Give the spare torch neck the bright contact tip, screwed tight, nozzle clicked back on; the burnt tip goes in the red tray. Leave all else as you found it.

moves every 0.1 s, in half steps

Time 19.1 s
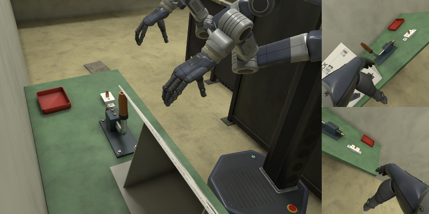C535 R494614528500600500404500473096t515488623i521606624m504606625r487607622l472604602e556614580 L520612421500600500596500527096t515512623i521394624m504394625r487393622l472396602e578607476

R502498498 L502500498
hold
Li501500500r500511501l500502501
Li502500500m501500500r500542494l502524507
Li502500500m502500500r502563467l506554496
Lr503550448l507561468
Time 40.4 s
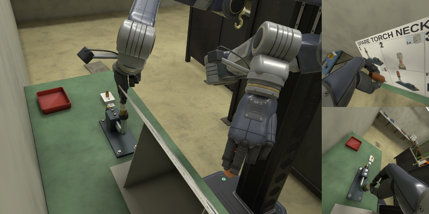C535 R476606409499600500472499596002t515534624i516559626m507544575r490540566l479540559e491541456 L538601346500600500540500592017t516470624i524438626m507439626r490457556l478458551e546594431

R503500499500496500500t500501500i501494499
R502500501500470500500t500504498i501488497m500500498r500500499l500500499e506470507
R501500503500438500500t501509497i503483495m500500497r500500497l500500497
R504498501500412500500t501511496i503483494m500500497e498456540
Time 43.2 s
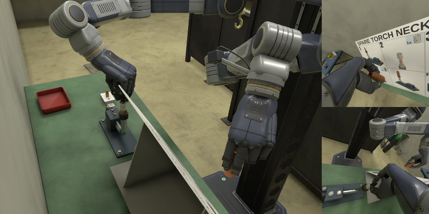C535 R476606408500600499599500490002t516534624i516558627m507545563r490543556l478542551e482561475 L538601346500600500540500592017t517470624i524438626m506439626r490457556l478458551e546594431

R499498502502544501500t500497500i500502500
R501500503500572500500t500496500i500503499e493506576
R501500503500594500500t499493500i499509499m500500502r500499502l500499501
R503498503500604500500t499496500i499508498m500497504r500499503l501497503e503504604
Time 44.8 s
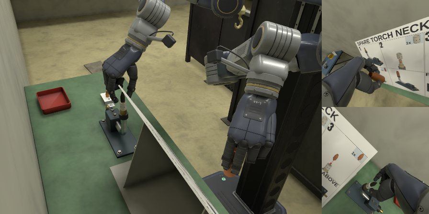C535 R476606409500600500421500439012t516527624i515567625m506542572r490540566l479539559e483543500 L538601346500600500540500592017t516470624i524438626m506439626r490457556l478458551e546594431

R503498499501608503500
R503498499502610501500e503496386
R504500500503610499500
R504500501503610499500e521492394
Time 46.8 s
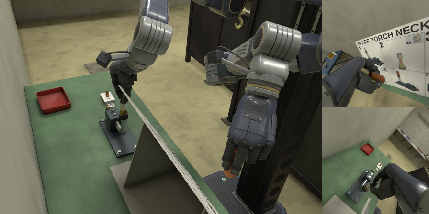C535 R476606409500600500433499574001t515534624i516557625m506544572r490540564l479539557e492531461 L538601346500600500540500592017t515470624i524438626m506439626r490457556l478458551e546594431

R502498501500392500500m500500497r500500497l501501498e473500584
R504498501500390500500m500500497l501501498e465524598
R502498501500390500500m500500497r500500497l500500498
R502498501500392500500
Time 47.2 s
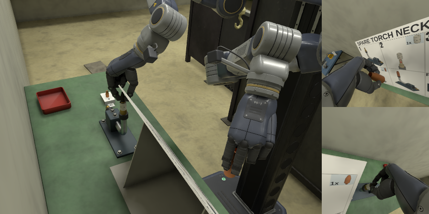C535 R476606409500600500400500499001t515534624i516557625m507544568r491540561l479540554e486533482 L538601346500600500540500592017t515470624i524438626m506439626r490457556l478458551e546594431

R504498501500394500500i502488496m500500497r500500497l500500498e491532614
R504498501501398498500
R501498503501408498500m500500497r499501498l500501498
R501498503498418499500
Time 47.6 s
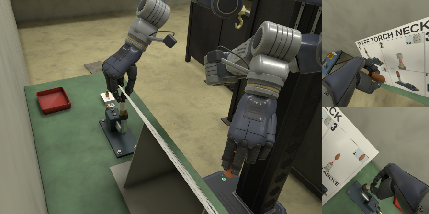C535 R476606408499600501428500430001t516535624i516557626m507544565r490540558l479540552e484539504 L538601346500600500540500592017t515470624i524438626m506439626r490457556l478458551e546594431

R501498503498422499500 Lt502485496
R501498503501424498500i502486495m500501498r500501499l500501499
R501498503501428498500
R501500503499428497500e494550500
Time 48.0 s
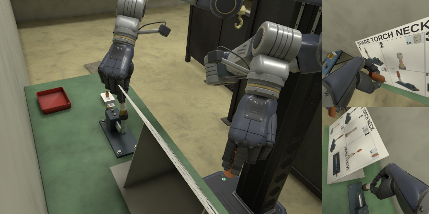C535 R476606408499600501472500404001t516535624i516558626m507545563r490541557l478541551e484550512 L538601346500600500540500592017t515470624i524438626m506439626r490457556l478458551e546594431

R499500502501422498500t500510497r500502499
R502498501501418498500e486556465
R502498501501410496500
R499500502503398497500e483532415
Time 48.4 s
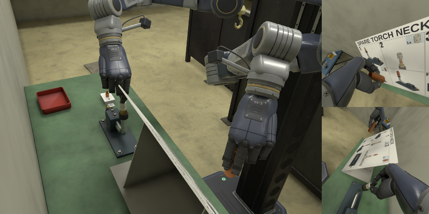C535 R476606408499600500540500408001t516535624i516558626m507545563r490543556l478541551e482561505 L538601346500600500540500592017t515470624i524438626m506439626r490457556l478458551e546594431

R502500501503392499500
R502500501503390499500e493496388
R501498503503398499500
R502498501503412497500t499509497i503486495
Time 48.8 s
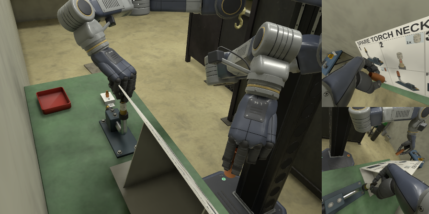C535 R476606408499600499594501465001t516535624i516558626m507545563r490543556l478541551e481562483 L538601346500600500540500592017t515470624i524438626m506439626r490457556l478458551e546594431

R502498501503442497500t499504499i501493498e510484429
Rt500499500i499500500
R501498503502516501500t500498500i499502500
R501500503502548501500t500497500i500502500
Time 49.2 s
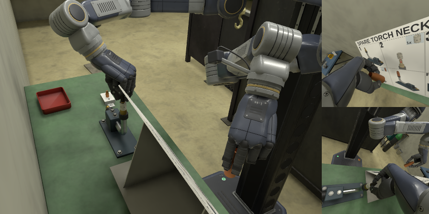C535 R476606408499600499599501484003t516534624i515560626m507545563r490543556l478541551e481560477 L538601346500600500540500592017t515470624i524438626m506439626r490457556l478458551e546594431

R501500503501574498500t500496500i500503499
R501500503501594498500t500494500i500507499m500499503r500498502l500499501e498512596
R504498501500606500500t499496500i499507499m500500504r500499504l500499503e505500607
R506498502498610499500i499504500m500499508r500497505l501498506e512486605
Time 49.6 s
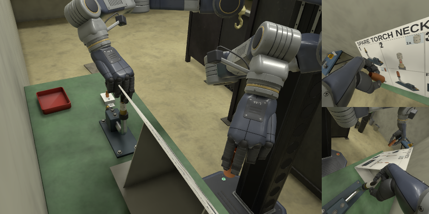C535 R475606408498600501568502427012t516529624i515566625m507544565r490542558l478541552e481562497 L538601346500600500540500592017t515470624i524438626m506439626r490457556l478458551e546594431

R506498502499604497500r500499506
R504498500499596497500i500499500m499501504l500499502e516450564 Lt503485495
R503500499498588499500m499500502r500500504l500500502e517422541
R504500500498578499500t499499501m500500502
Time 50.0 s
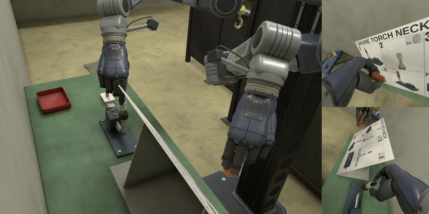C535 R475606409499600501502501400013t515528624i515568625m506544571r490540564l478539557e484551511 L538601346500600500540500592017t516470624i524438626m506439626r490457556l478458551e546594431

R504500500498572499500t500499501i500499500m500500502r500500502e511440500
R504498501500572500500m500500502l500500502e502474490
R504500500500574500500m500500502e491510479
R503500499500578500500e486516465
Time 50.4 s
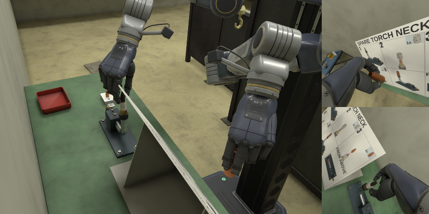C535 R476606409500600500449500414013t515527625i515567625m506543573r490540566l478539559e485544510 L538601346500600500540500592017t516470624i524438626m506439626r490457556l478458551e546594431

R501498498500582500500
R503498499500594500500
R503498499502606501500e490480396
R503498499502610501500e497484383
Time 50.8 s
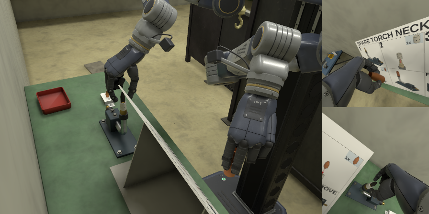C535 R476606409501600499406500467013t515527625i515567625m506543574r490540566l478539559e482542494 L538601346500600500540500592017t516470624i524438626m506439626r490457556l478458551e546594431

R503498499502610501500
R504500501502610501500e509508390
R506502502503610499500e523484393
R506500502503610499500e534464404
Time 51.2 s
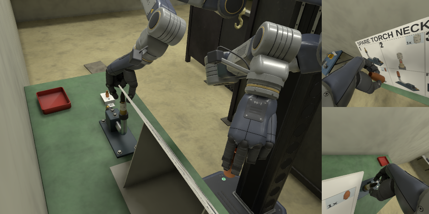C535 R476606409500600499412500547013t515527625i515567625m506543574r490540566l478539559e485541471 L538601346500600500540500592017t516470624i524438626m506439626r490457556l478458551e546594431

R504496500502604501500e538464416
R504496500502588501500e532478437 Lt501485495
R504496501500568500500t500506500i500495500e520496458
R502498501501546498500e514500473
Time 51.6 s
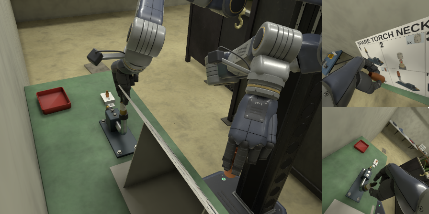C535 R476606408499600500460500592011t515528625i515566626m506543574r490540566l478539559e492536457 L539601346500600500540500592017t516470624i524438626m506439626r490457556l478458551e546594431

R501500503501528498500t500506500i501495500
R502498501500512500500t500506500i501494500e505498491
Rt500505500
Rt499501499i500494500
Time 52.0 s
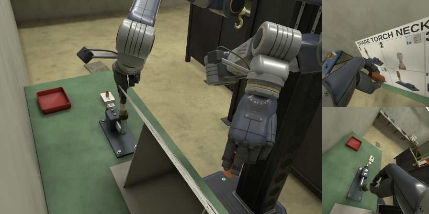C535 R476606408500600500472500596002t515534625i516560626m506544574r490540566l478539559e493535455 L538601346500600500540500592017t516470624i524438626m506439626r490457556l478458551e546594431

Rt500504499i500496499
Rt500509497i501492497m500500498r500500499l501500499
Rt501515495i502488495m500500497r500500497l501500497
R504500501500476500500i502488495m500500497
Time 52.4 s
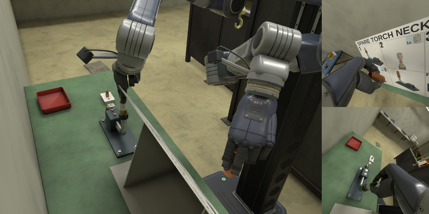C535 R476606408500600500472500596001t515535625i516558625m506544573r490540565l479539558e493535455 L538601346500600500540500592017t516470624i524438626m506439626r490457556l478458551e546594431

R504498501500444500500t501515495i502487495m500500497r500500497l501500497
R501498503500418500500t501514496m500500497r500500497l501500498e498464540
R500498504500400500500m500500497l500500498e489470558 Lt501486496m500507497
R500500504500394500500m500500497r500500497l500500498e472498579
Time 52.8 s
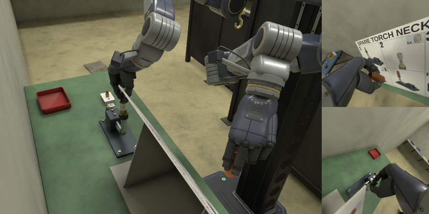C535 R476606409500600500417500556000t516536625i516558625m507544569r491540561l479539555e492529464 L539601346500600500540500592017t516470624i524438626m506439626r490457556l478458551e546594431

R501500503500392500500e462524595
R501500503500390500500m500500497r500501497l500501498e466532607
R499500502500390500500e474538614
R499498502498392499500m500500497l500501498
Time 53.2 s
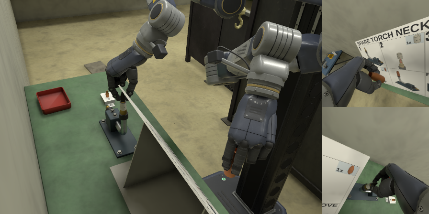C535 R476606409500600501403500477000t516536625i516558625m507544565r491541558l479540552e485535486 L538601346500600500540500592017t516470624i524438626m506439626r490457556l478458551e546594431

R499498502498392499500m500500497r499501499l500501499e499526615
R499500502500400500500
R500500500500414500500
R500500500498422499500t500513495m500501499r500501499l500501499e505536555
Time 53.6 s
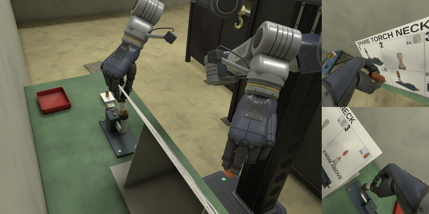C535 R476606409499600501442501418000t516536625i516559625m507544563r490542557l478541552e485541506 L538601346500600500540500592017t516470624i524438626m506439626r490457556l478458551e546594431

R500498500498424499500
R500498500498426499500
R500498500499428497500e494556511
R500498500501424498500
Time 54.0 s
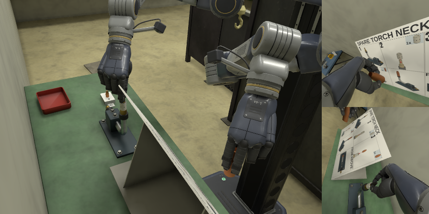C535 R476606409500600500488500401000t516536624i516559625m507545562r490542556l478542551e484551512 L538601346500600500540500592017t516470624i524438626m506439626r490457556l478458551e546594431

R501498498500418500500e488558474
R500498500500412500500
R501498498500400500500e483536425
R503498499500392500500
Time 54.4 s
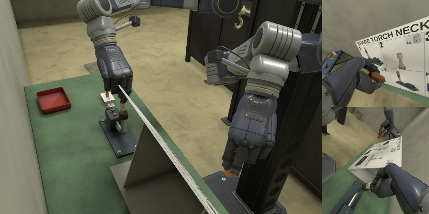C535 R476606408499600500561500421000t516537624i516559625m507545562r490542556l478542551e481561502 L538601346500600500540500592017t516470624i524438626m506439626r490457556l478458551e547594431

R503498499502390501500e491504389
R503498499503394499500
R503498499503406499500t499512496r500501500e507482391
R504498500502432501500t499508498i501492498
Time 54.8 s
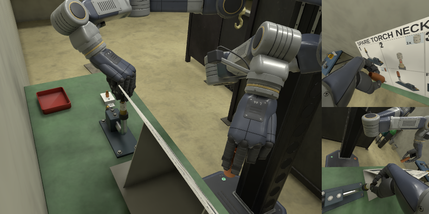C535 R476606408500600499598500482001t516536624i516559625m507545562r490543556l478542551e481561480 L538601346500600500540500592017t516470624i524438626m506439626r490457556l478458551e546594431

Rt500501500i500499500r500499500
R502498501502504501500t500499500i500501500r500499500
R502500501502536501500t500498500i500503500
R502500501502566501500t500497499i500503499
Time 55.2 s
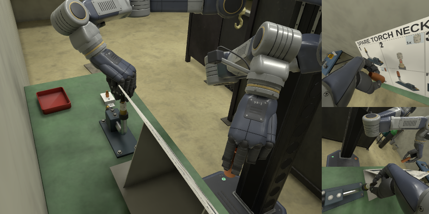C535 R476606408500600500596500471004t516534625i516561626m507545562r490542556l478542551e481561479 L538601346500600500540500592017t516470624i524438626m506439626r490457556l478458551e546594431

R501498503500590500500t500494500i500506500m500500502r500500501l500499501e496508597
R501498503500602500500t499494500i499505500r500498503
R503498503500608500500m500499507r500499506l500499504e511494607
R504496501498606499500m500497506l500499503
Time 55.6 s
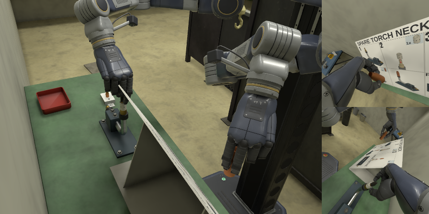C535 R476606409500600501548501412012t516528625i515567625m507544567r490541561l478541553e481561500 L538601346500600500540500592017t516470624i524438626m506439626r490457556l478458551e546594430

R504498501497598501500m499499507r500500503l501498506e516458570
R503500499499590502500m499501504r500500502l501499504e516426547
R502500501500582500500m500501504r500500502l501499504
R504500501498574499500r500500502
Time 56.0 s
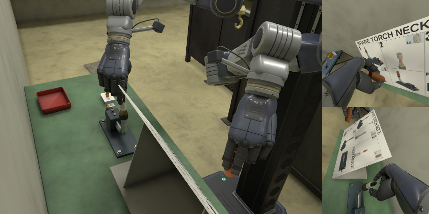C535 R476606409500600501491501400013t515528625i515567626m506544572r490541563l479539558e485548511 L538601346500600500540500592017t516470624i524438626m506439626r490457556l478458551e546594431

R504498500498570499500m500500502r500500502e507456494
R504498500500572500500r500500502e496494483
R503498499500576500500e487516472
R501498498500580500500
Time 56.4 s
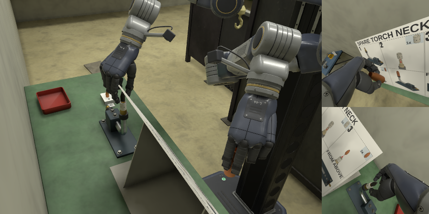C535 R476606409500600500435500424013t515528625i515567626m506544574r490541566l479539559e484544508 L538601346500600500540500592017t516470624i524438626m506439626r490457556l478458551e546594431

R503498499500588500500
R503500499502598501500e490480407
R503500499502606501500
R503498499502610501500e500494387
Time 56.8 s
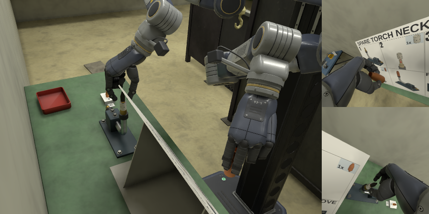C535 R476606409500600499401500489013t515528625i515567626m506544574r490541566l479539559e483541490 L538601346500600500540500592017t516470624i524438626m506439626r490457556l478458551e546594431

R504498500502610501500
R506500502502610501500e516496395
R506502502503610499500e529476400
R504498501503608499500e535472413
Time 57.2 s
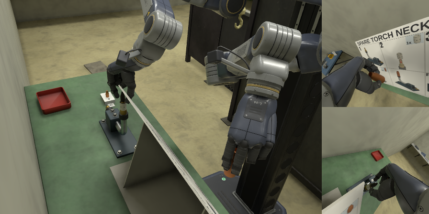C535 R476606409500600500424500566013t515528625i515567626m506544574r490541566l479539559e486539468 L538601346500600500540500592017t516470624i524438626m506439626r490457556l478458551e546594431

R504496500502594501500e533478429
R504496500500576500500t499503500i500497500e526486448
R504498501500554500500t500505500i501494500
R502500501500534500500t500505500e510504480
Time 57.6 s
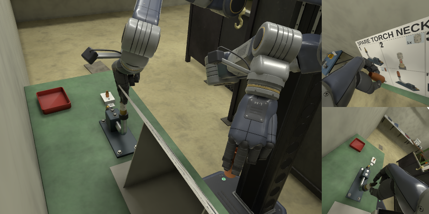C535 R476606408499600500464500593009t515530625i515564626m506544574r490541566l479539559e492536457 L538601346500600500540500592017t516470624i524438626m506439626r490457556l478458551e547594431

R502500501500518500500t500505500i500494500
Rt500505500i500495500
Rt500505500i501494500
Rt500501499i500497499
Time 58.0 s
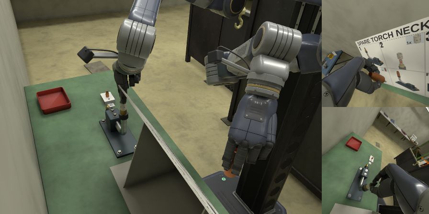C535 R476606408499600500472499596002t515534625i516559626m506544574r490541566l479539559e493536455 L538601346500600500540500592017t516470624i524438626m506439626r490457556l478458551e546594431

Rt500506498i501493498m500500499r500500499
Rt501511496i502488495m500500497r500500497l500500498
R502498501500488500500t501513496i502486495l501500497
R502498501500458500500m500500497r500500497
R502498501500428500500m500500497r500500497l501501497e499468532
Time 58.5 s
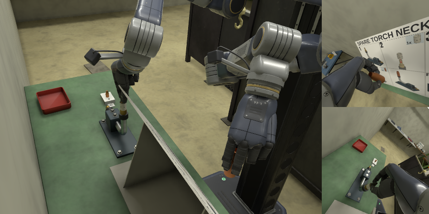C535 R476606408499600500452500588000t515536624i516558626m506544571r490541562l479539556e492534457 L538601346500600500540500592017t516470624i524438626m506439626r490457556l478458551e546594431

R501498503500406500500m500500497
R501498503500394500500m500500497r500500497l500500498e482480570
R501500503501392498500m500500497l500500498e467512588
R501498503501392498500m500500497r499500497l500500498e462534601
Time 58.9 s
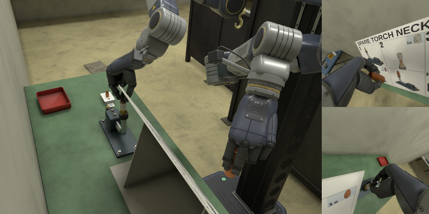C535 R476606409500600501404500527001t515535624i516558626m506544567r491540559l479539553e488531472 L538601346500600500540500592017t516470624i524438626m506439626r490457556l478458551e546594431

R502498501500392500500
R502498501499392502500m500500497r500501498l500501499
R502498501500390500500e491536619
R502498501498396499500
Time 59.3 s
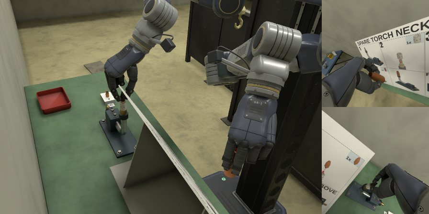C535 R476606409500600501415500447001t515535624i516558626m506544564r490541557l479540552e484537496 L538601346500600500540500592017t516470624i524438626m506439626r490457556l478458551e546594431

R501498503498408499500m500501498r499501499l500501499
R502498501500418500500e506532558
R502498501501424498500
R500498500499426497500r500501499l500501499
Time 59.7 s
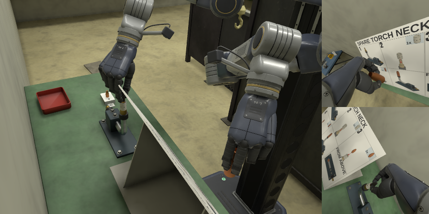C535 R476606409499600501463500407001t516536624i516558626m507545562r490542556l478541551e485545510 L538601346500600500540500592017t516470624i524438626m506439626r490457556l478458551e546594431

R500500500499428497500e495556513
R502498501501426498500e492550493
R502498501501420498500
R502498501501416498500e486556458
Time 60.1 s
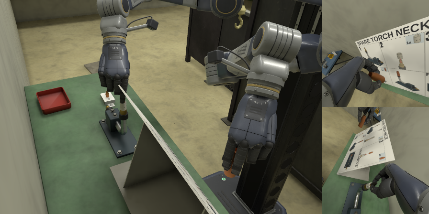C535 R476606408499600500512500401001t516536624i516558626m507545562r490543556l478542551e483557510 L538601346500600500540500592017t516470624i524438626m506439626r490457556l478458551e546594431

R502498501501406498500e483538432
R503500499501396498500
R503500499501390498500e487508393 Lt500486496
R502498501503390499500
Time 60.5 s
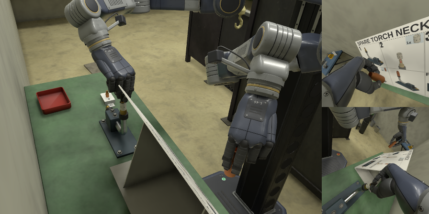C535 R476606408499600499583500445001t517536624i516559626m507545562r490543556l478542551e480563493 L538601346500600500540500592017t515470624i524438626m506439626r490457556l478458551e547594431

R503498499503402499500
R504498500503418499500t499509497i502489496e508484400
R504498501503452499500t499503499i501496499
R504498501503490499500t500499500i500501500
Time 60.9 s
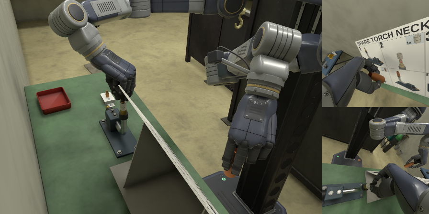C535 R476606408500600499599500490002t517536624i516559626m507545562r490543556l478542551e482560475 L538601346500600500540500592017t515470624i524438626m506439626r490457556l478458551e547594431

R504498501503528499500t500498500i500502500
R504498501502556501500t500497500i500503500
R501498503502580501500t499497500i499504500e495508586
R501500503500598500500t499494500i499506500m500500502r500498503l500499501
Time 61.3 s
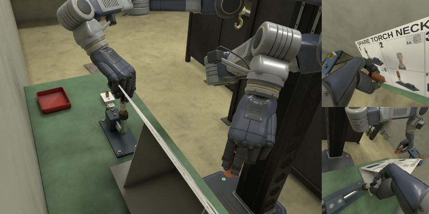C535 R476606408499600500589501454006t517533624i516562626m507545562r490543556l478542551e480562486 L538601346500600500540500592017t515470624i524438626m506439626r490457556l478458551e546594431

R503498503498606499500t499495500m500498507r500498506l501498505e508500610
R504498501498608499500m500499505r500499505l500498504
R504498501498602499500m500499507r500500503l501498506e516468581
R504498500498592499500t499499500i500499499m500501504r500500502e517436558
